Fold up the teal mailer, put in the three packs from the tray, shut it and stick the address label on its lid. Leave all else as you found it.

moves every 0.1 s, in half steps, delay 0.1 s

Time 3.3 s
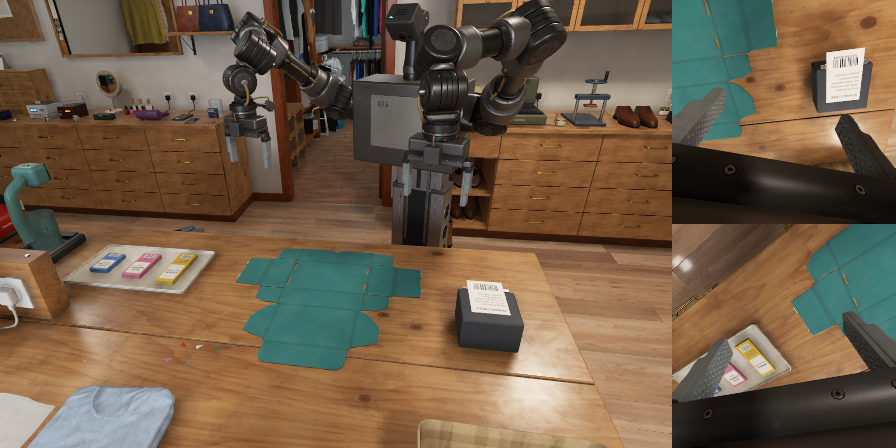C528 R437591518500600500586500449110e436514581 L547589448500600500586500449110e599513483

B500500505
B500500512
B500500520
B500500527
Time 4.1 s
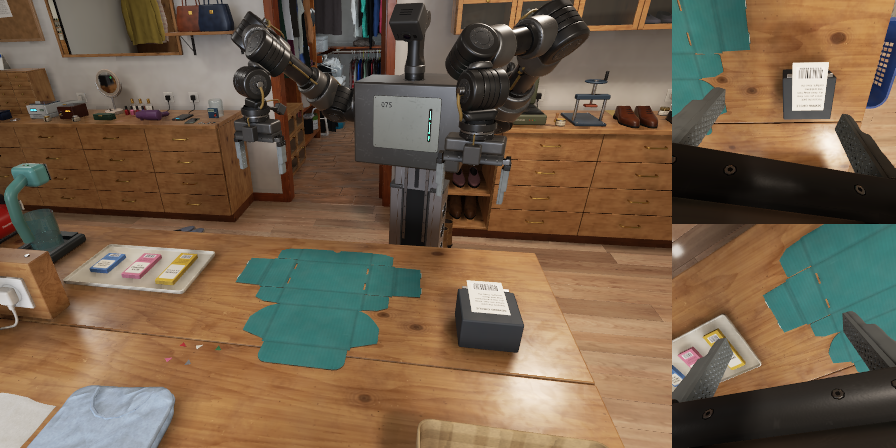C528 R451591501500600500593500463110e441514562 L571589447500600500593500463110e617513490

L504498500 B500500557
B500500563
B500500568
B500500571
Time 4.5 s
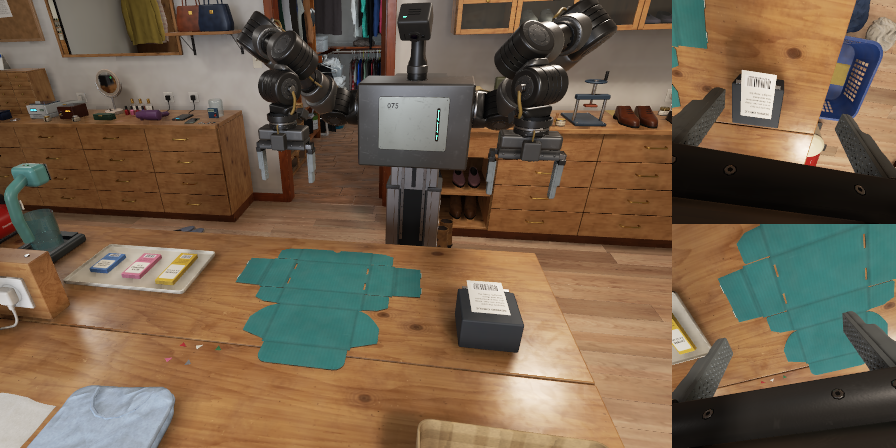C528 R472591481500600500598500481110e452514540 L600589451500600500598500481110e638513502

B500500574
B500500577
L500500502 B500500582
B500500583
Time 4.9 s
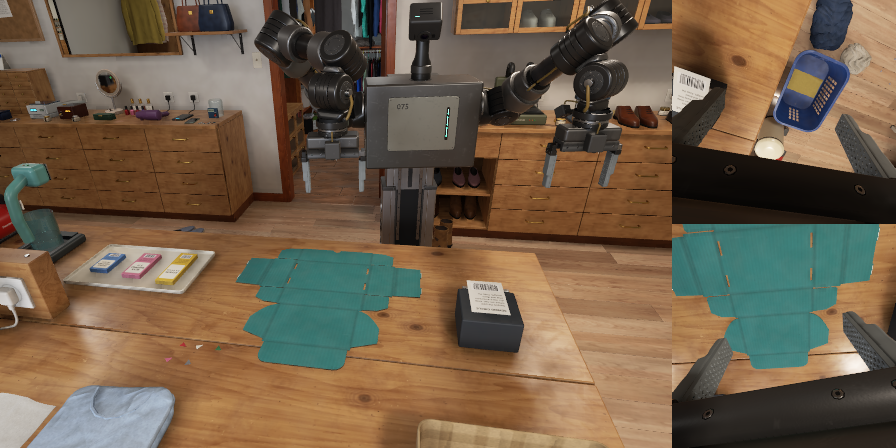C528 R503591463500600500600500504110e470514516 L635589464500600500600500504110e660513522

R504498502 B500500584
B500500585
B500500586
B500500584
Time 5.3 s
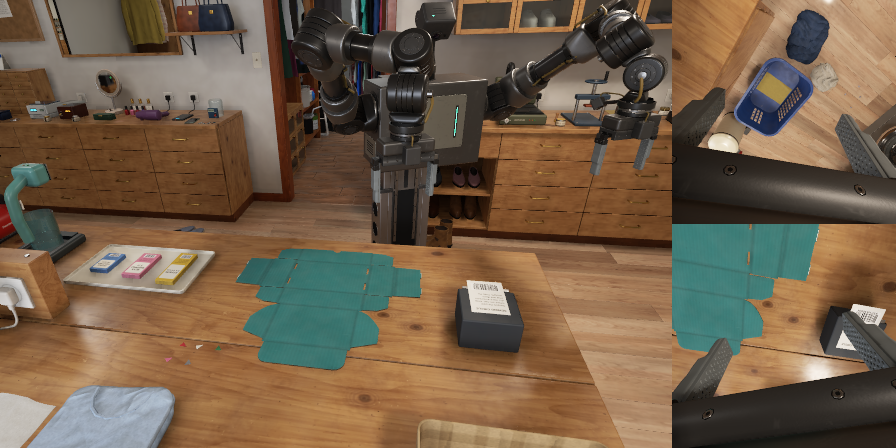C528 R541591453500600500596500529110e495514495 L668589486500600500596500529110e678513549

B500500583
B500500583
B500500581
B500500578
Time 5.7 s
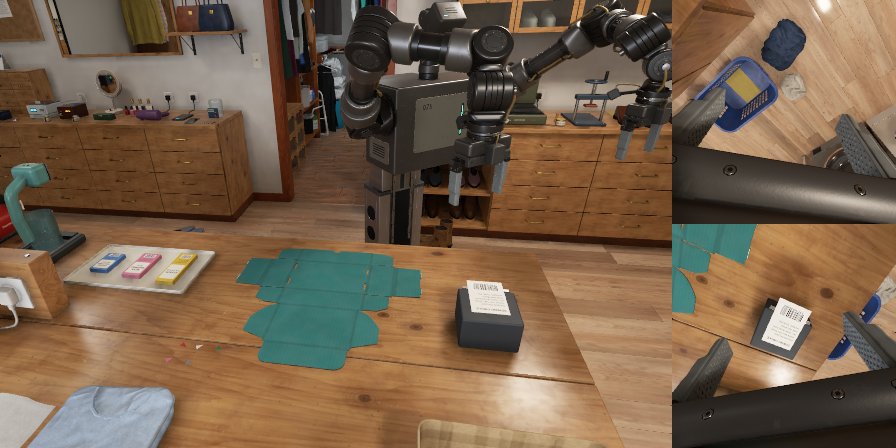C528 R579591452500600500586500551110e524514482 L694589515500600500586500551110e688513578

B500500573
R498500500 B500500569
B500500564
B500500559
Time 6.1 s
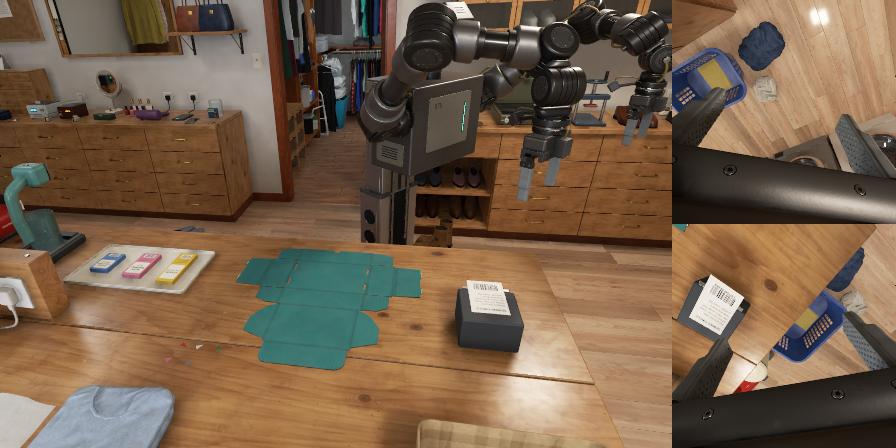C528 R611591459500600500573500568110e551514476 L710589545500600500573500568110e691513605

B500500555
R498500500 B500500550
B500500544
L498500498 B500500536
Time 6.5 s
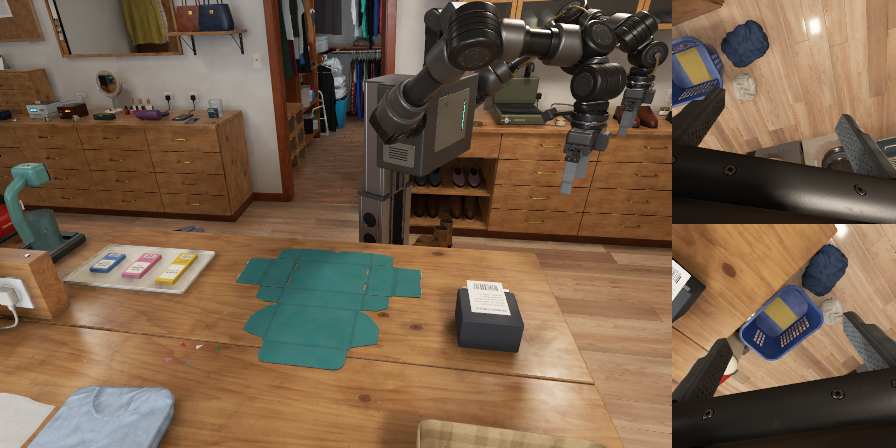C528 R633591468500600500562500578110e570514476 L718589568500600500562500578110e689513624

R496498498 B500500530
L498498496 B500500522
B500500516
R498500498 B500500509
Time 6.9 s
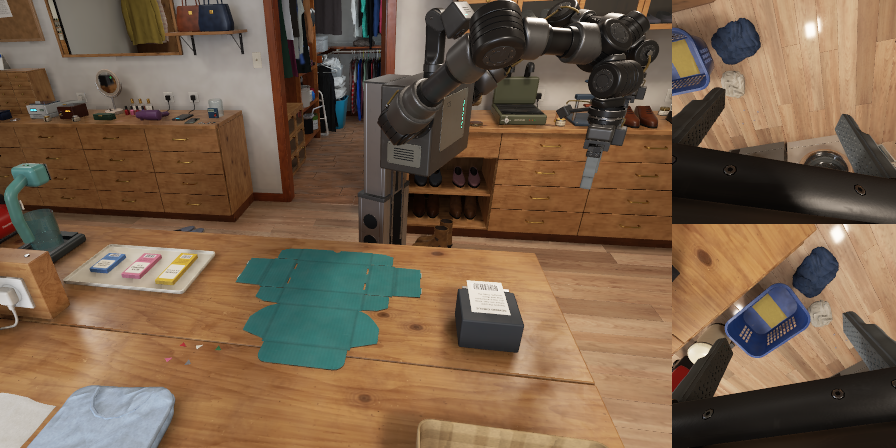C528 R642591473500600500556500583110e579514477 L720589579500600500556500583110e688513633

L498500498 B497500503
B486500500
B470500499
B456500499
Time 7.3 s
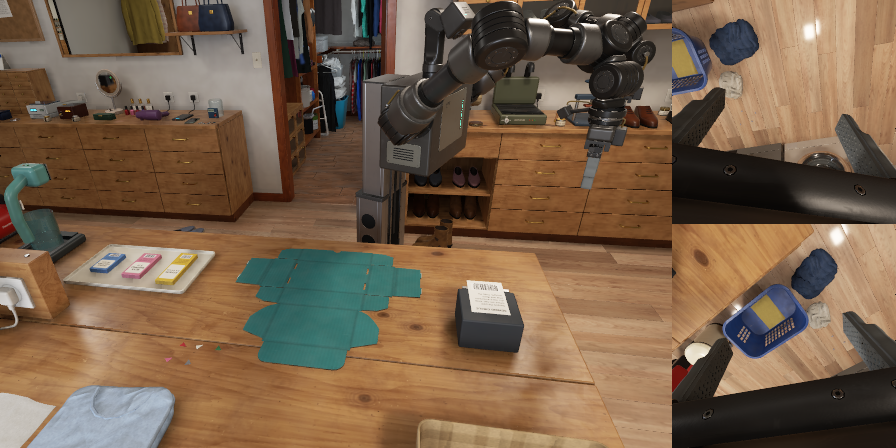C528 R639592475499600501556500583110e575514480 L716590581499600501556500583110e682513637

B449500500
B449500500
B455500500
B467500500
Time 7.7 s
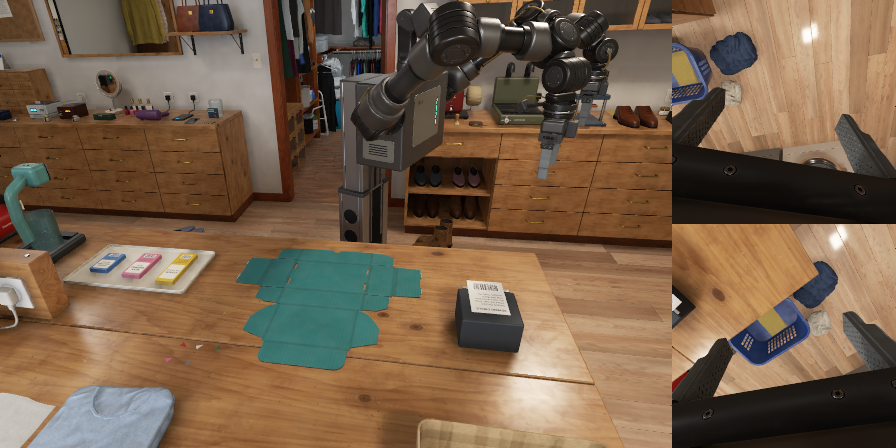C528 R618590490501600499556500583110e557514492 L695588596501600499556500583110e665513649

B483500500
B496500497
B501500491
B501500482
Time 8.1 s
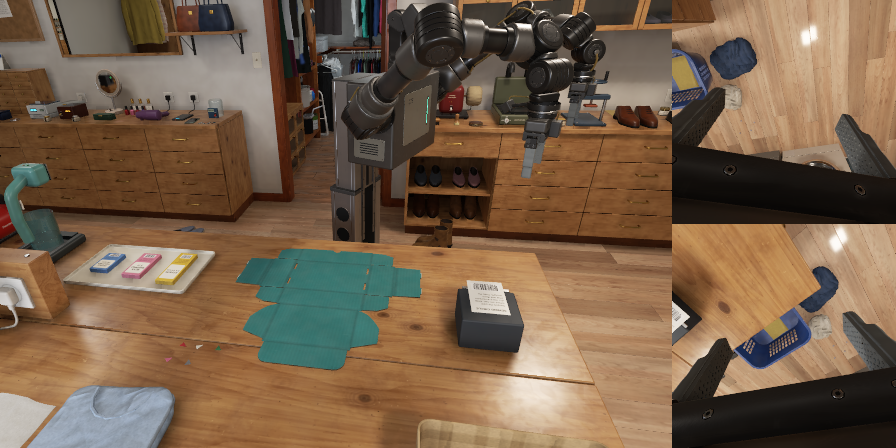C528 R616591490500600500557500582110e552514494 L694590595500600500557500582110e662513650

B500500474
R490498500 B500500466
R494500498 L496498496 B500500458
B500500451
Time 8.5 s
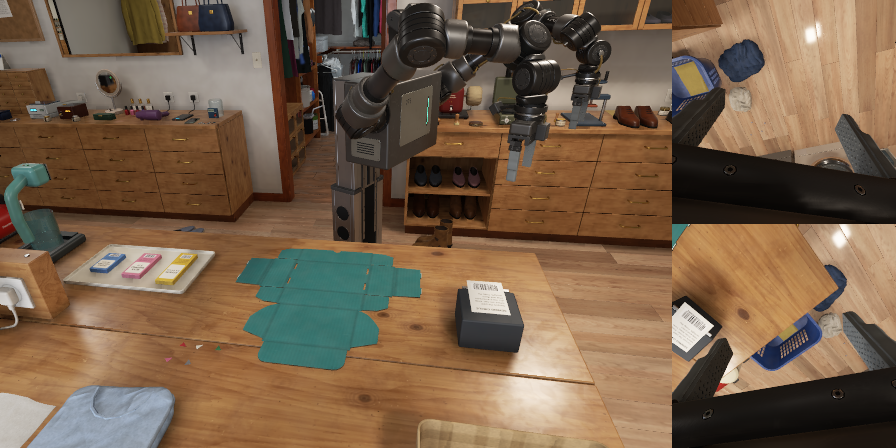C528 R601591483500600500564500577110e540514493 L689589580500600500564500577110e664513638

B500500444
B500500438
R496498500 B500500433
B500500428
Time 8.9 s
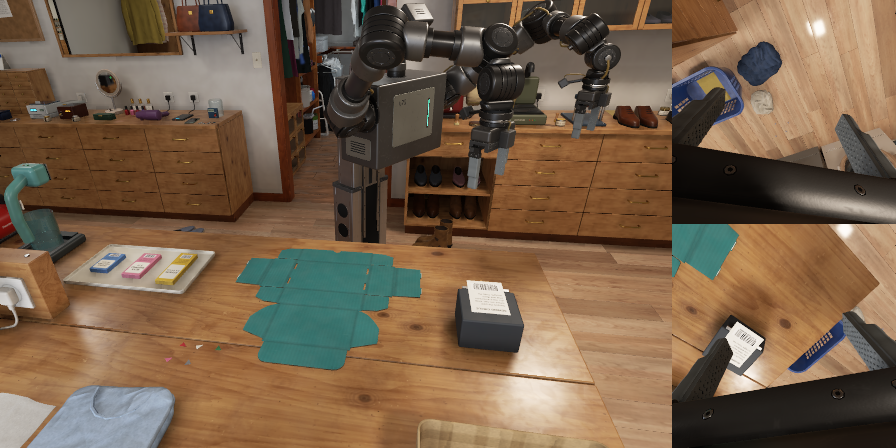C528 R575591474500600500577500564110e516514495 L680589553500600500577500564110e664514614

R496500500 L498498498 B500500425
B500500421
B500500420
B500500417
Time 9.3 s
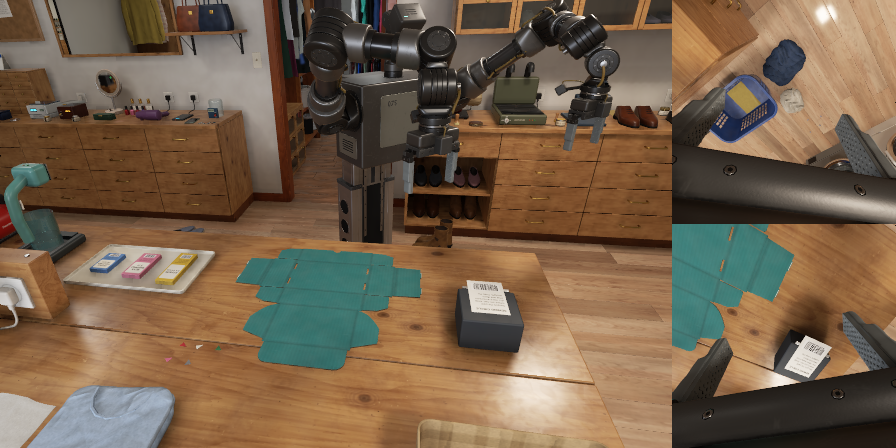C528 R539591469500600500590500544110e487514503 L659589521500600500590500544110e659514585

R498498502 B500500417
B500500416
B500500417
B500500419
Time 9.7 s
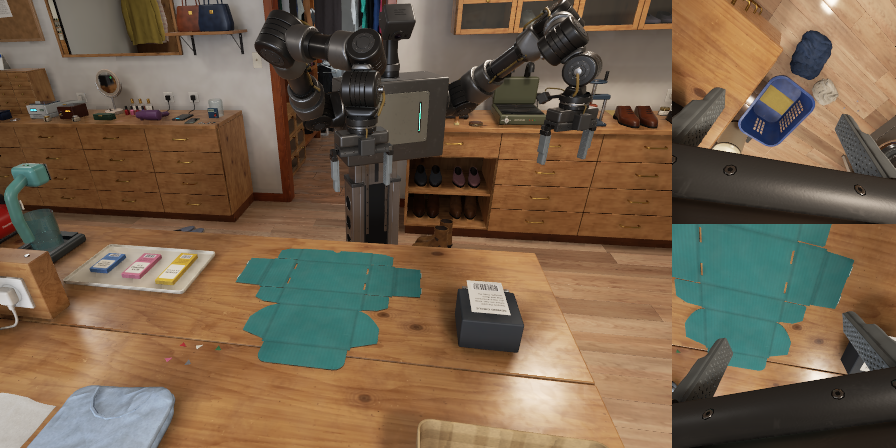C528 R501591473500600500598500520110e458514520 L630589494500600500598500520110e645514556

B500500422
B500500426
B500500429
B500500436
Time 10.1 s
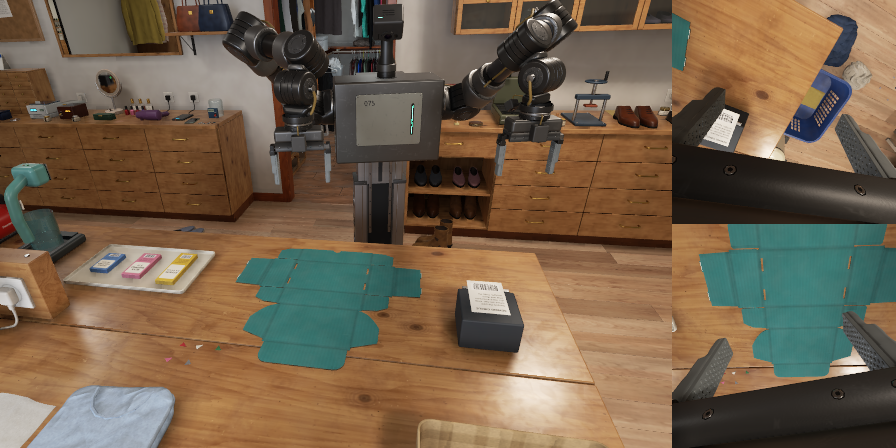C528 R468591485500600500600500498110e437514540 L599589477500600500600500498110e628514533

B500500440
R502500500 B500500447
B500500454
B500500461
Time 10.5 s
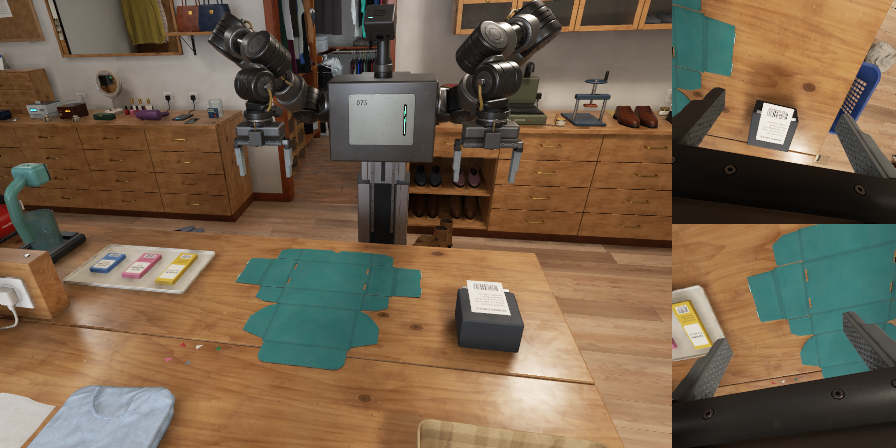C528 R448591497500600500599500483110e427514554 L577589469500600500599500483110e615514522

L504500502 B500500469
R504498498 B500500476
L504500500 B500500485
R504500498 B500500493
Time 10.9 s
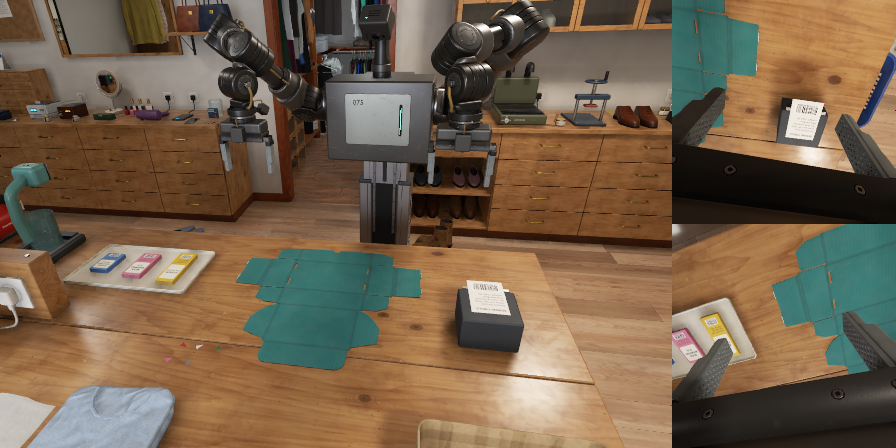C528 R438591506500600500597500474110e421514566 L563589467500600500597500474110e604513515

L504500500
hold
hold
hold
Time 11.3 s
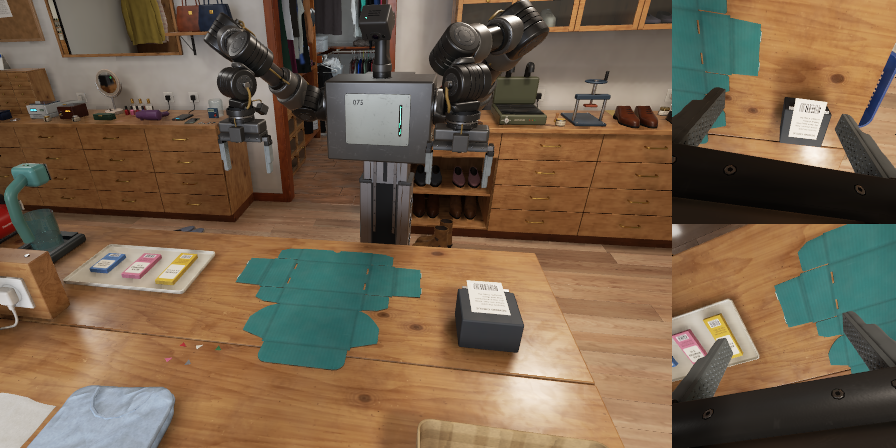C528 R438591506500600500597500474110e421514566 L563589467500600500597500474110e604513514

hold
R510512484500468504460 L488512494500530496460
R521524468502438508460 L478526488498560492460
R527530458504422510460 L470534483498576490460
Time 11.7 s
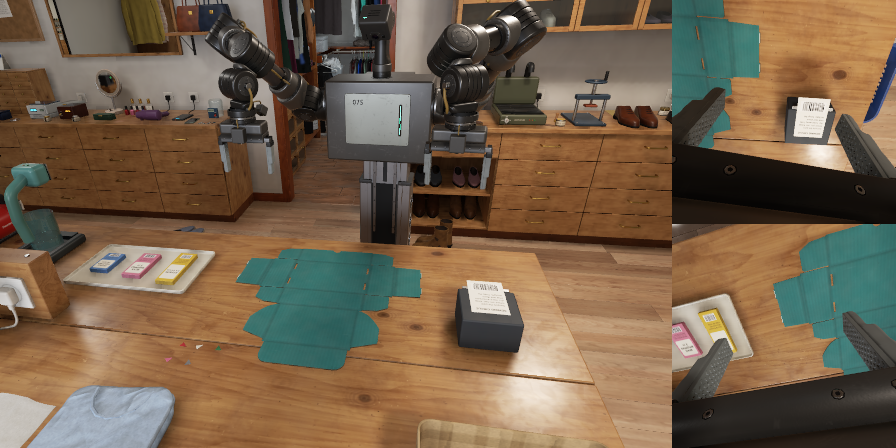C528 R440593503497600500600503494106e424514563 L561591466502600499590497455102e600514514

R527530456502420510460e557500463 L470534481498576490460
R529530458502418510460e551506465 L470534483498578490460
R527528460502418510460e543516465 L470532485496578490460e464516489
R527528460502420510461e535522465 L470530485496576492460e472524484
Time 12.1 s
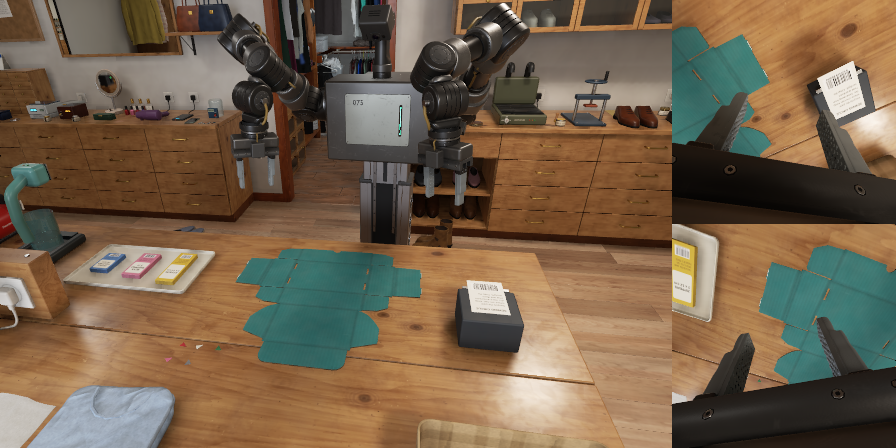C528 R445600494491600499587509549049e435516555 L555598462508600495553491416055e591516512

R527530456500420510500e531524467 L468532483498576492460e472524486
R529532454500420510500e529524468 L468532481498576490460e474524486
R527530458502418512500e527526470 L468532481496578490500e476522488
R527528458502420512500e526526472 L468530483496578490500e480524486
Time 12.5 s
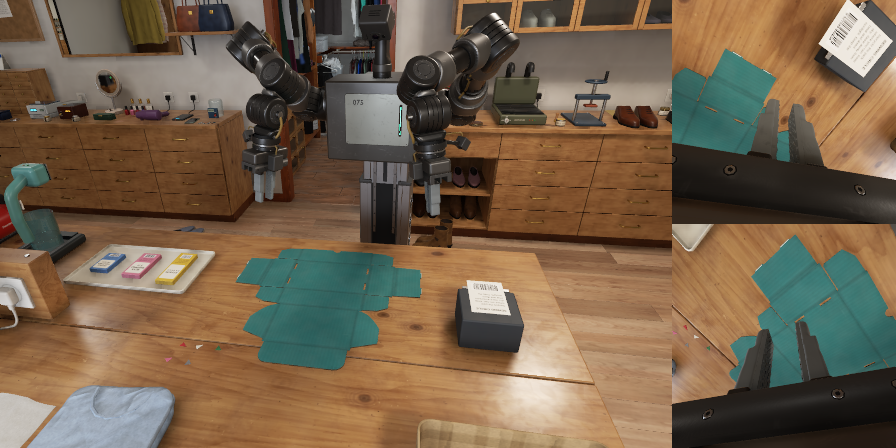C528 R450606485485599493546513588024e441521548 L548605459510599488502488401000e586521509

R529528458502420510500e522528474 L468532485498578490500e480524488
R529528458502420510500e516532476 L468532483498576490500e484526488
R531530457502418510500e516532476 L468534483498576490500e488530486
R531532455502420510500e516536476 L466534481498576492500e490530486
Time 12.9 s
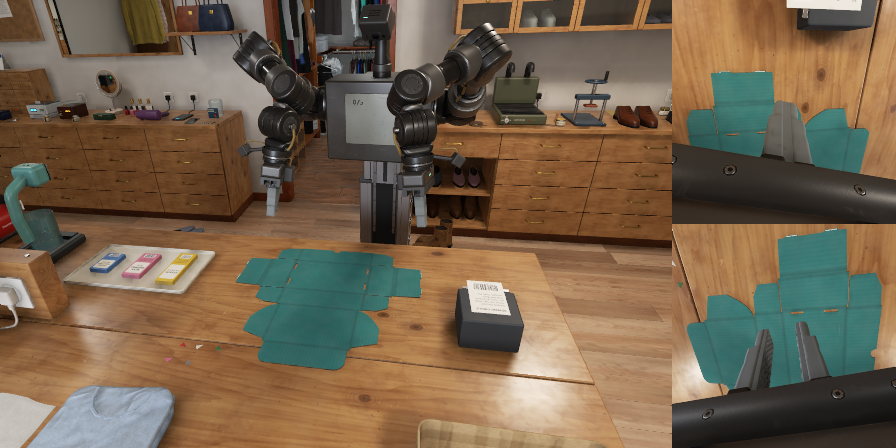C528 R456612477484598486491512599024e445527543 L542612455509598481449488415000e582526507

R533534453502420510500e518538476 L464536481498576492500e488532486
R533540455502420510500e516542476 L464542483496576490500e490536484
R531544457502420510500e512544476 L466546485496576490500e494542482
R529552462502420510500e510542480 L470552487498578490500e498542482
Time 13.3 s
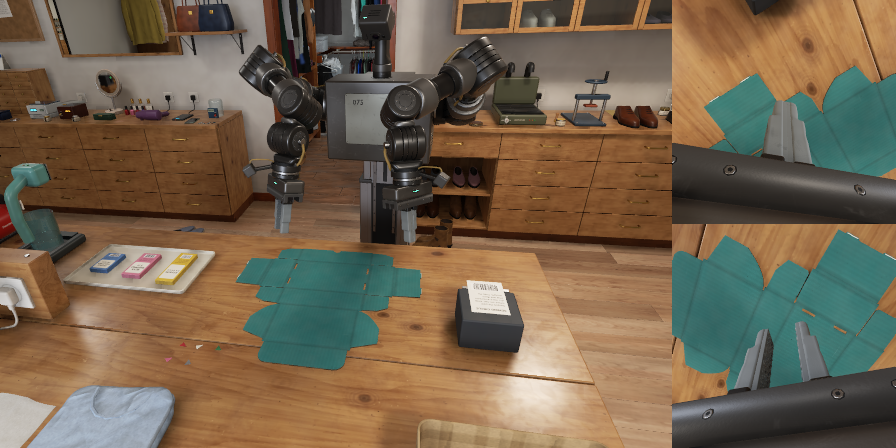C528 R463620467487597480439508578024e449536537 L535620452504597476412492453000e579534503

R523556468502422510500e502546482 L474556488498574492500e504546482
R518560476500432508500e498544486 L482560492498562494500e504544482
R512564484500446506500e490548488 L488566496498546494500
R506576492500456506500e486556488 L494578498498538496500
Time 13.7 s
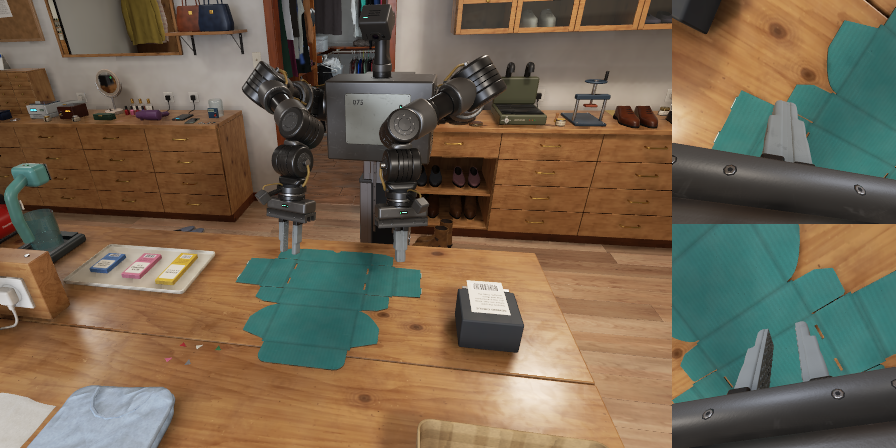C528 R467632462492597476409503541024e450545534 L531632450498597475400497495000e579543500

R502586498500462504500 L496586500498534496500
R502582500500468504500e486560490 L498580500498528498500e508558484
R502568500500476504500e490552492 L500564500498520498500e506556486
R500538500500488502500 L502536500500512498500e506534492
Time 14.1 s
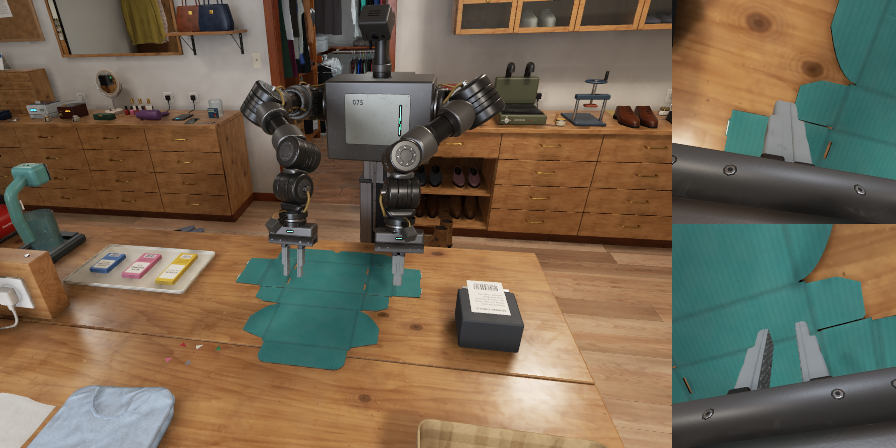C528 R467648462495597475402500519024e447557532 L530648450496597474401500515000e580553497

R500512500500496500500 L500512502e500510498
Le500500500
hold
hold
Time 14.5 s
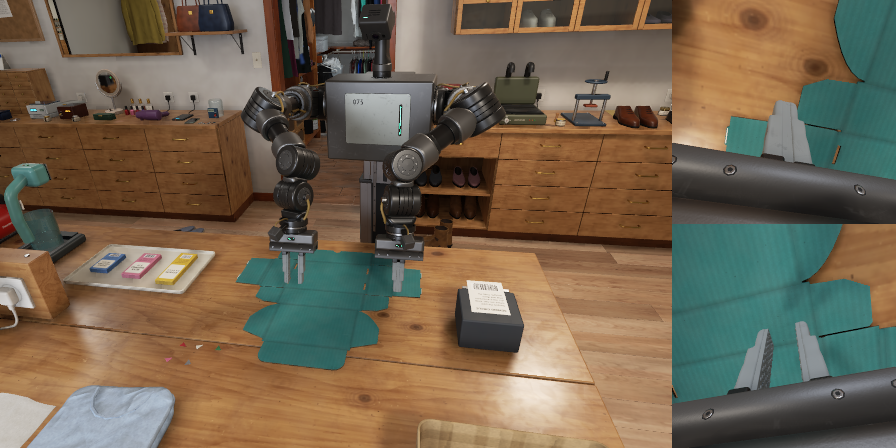C528 R467650462495597475402500517024e447558532 L530650450496597475402500518000e580555497

R498526502 L498528500
R496550502 L494552500500498500500
R496556502 L494554502
R498540500 L494534500
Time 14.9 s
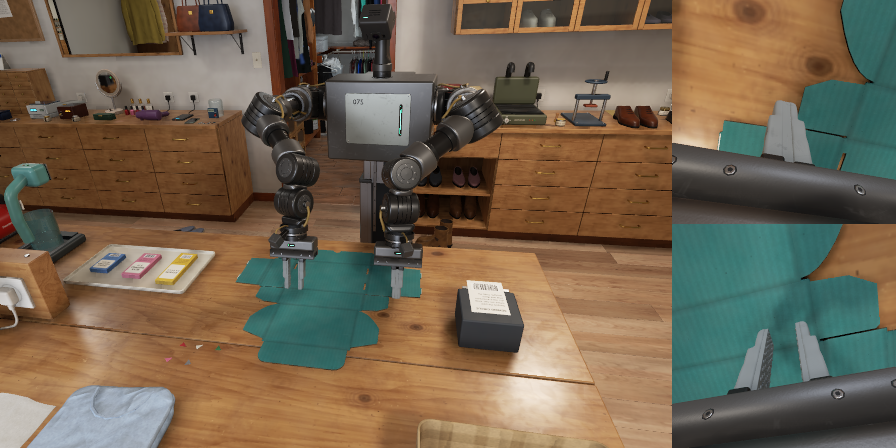C528 R466657462495597475402500517024e447564531 L529658450496597475401500517000e578560496

R500520502 L488514502
R500516502 L478504506
L476502504
L482498502
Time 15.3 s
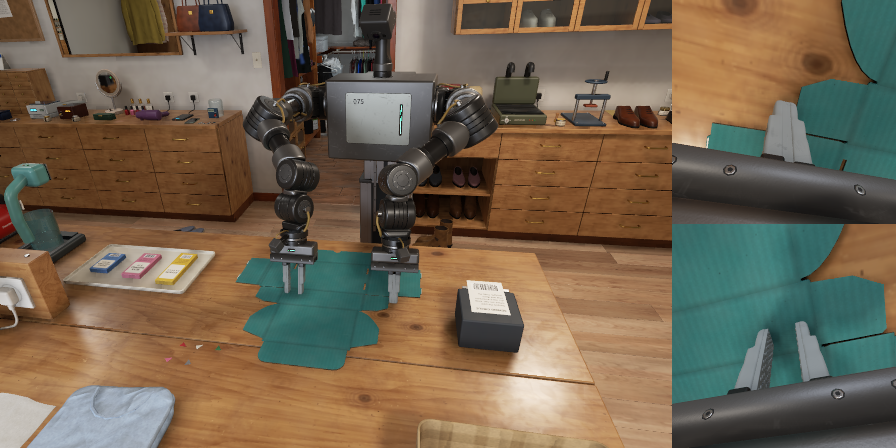C528 R466658462495596474402500518024e447565531 L527659451497597474401501516000e575562497

L486492500
R500516502 L486486500
L484478500500502504500
L482472502
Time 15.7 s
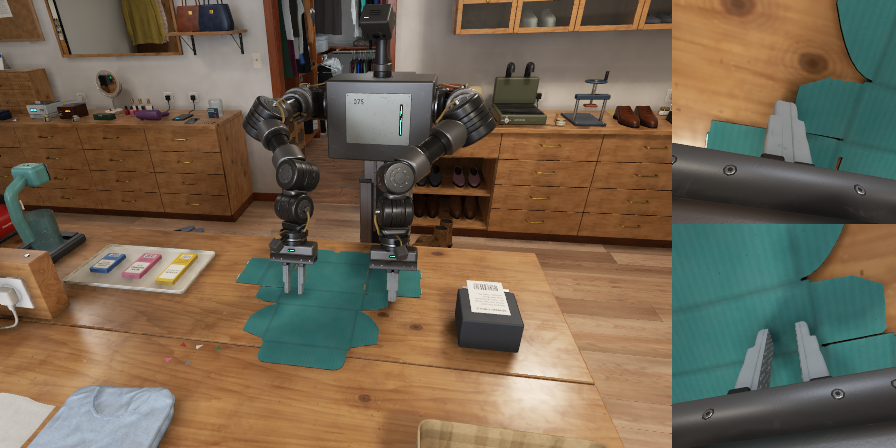C528 R466658462495596474402500518024e447565531 L527656451497597474401501517000e575560497

L480470502
L482474502
L500492498
R502516500 L522512494
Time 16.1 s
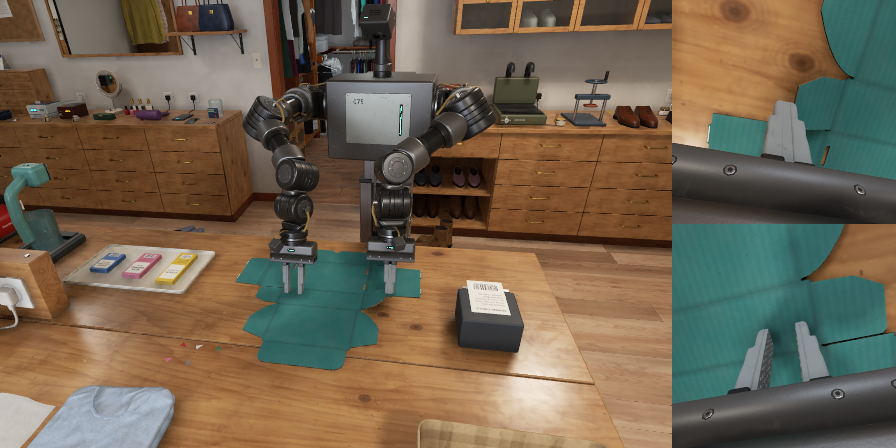C528 R466658462495596474402500518024e447565531 L525651451496596474401500517000e576557497

L526534494
L514542494e504522496
R500516502 L494532498
L484510500
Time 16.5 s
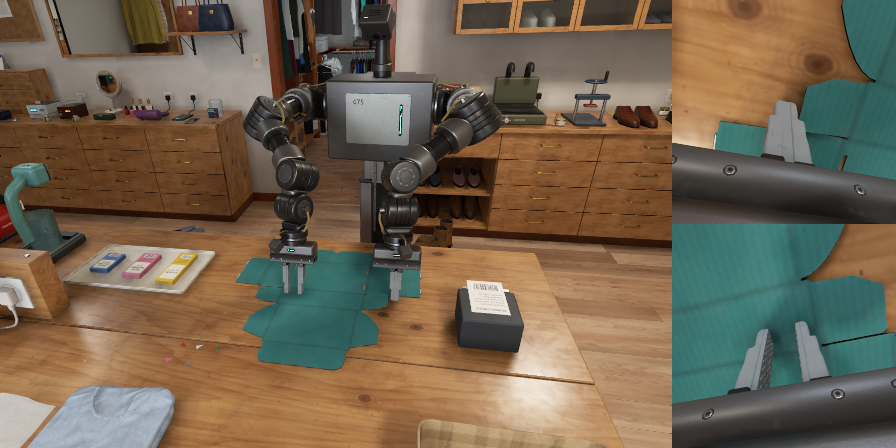C528 R466658462495596474402500518024e447565531 L529658451495597474402500517000e578560496

L484494500
L488486500500500502500
L484478502502504512500
L476472502506508526500
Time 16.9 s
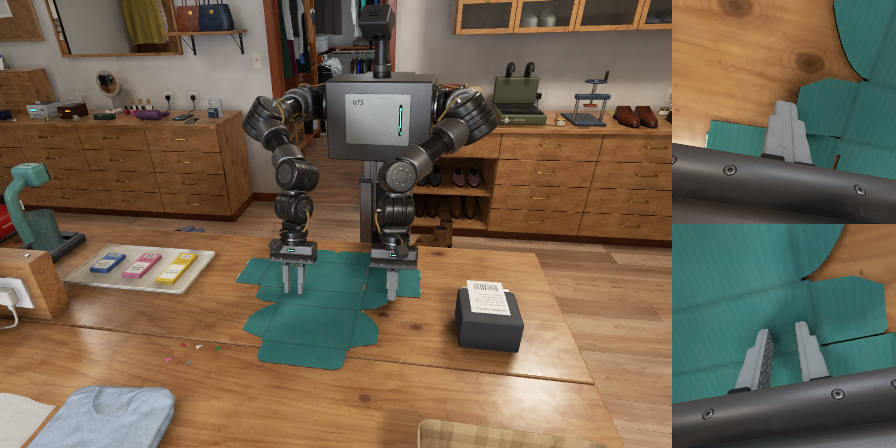C528 R466658462495596474402500518024e447565531 L526655451493596474402497518000e578559496

L470470501507510534500
L466472503505510534500
L462476505504508524500
R500516502 L458480505
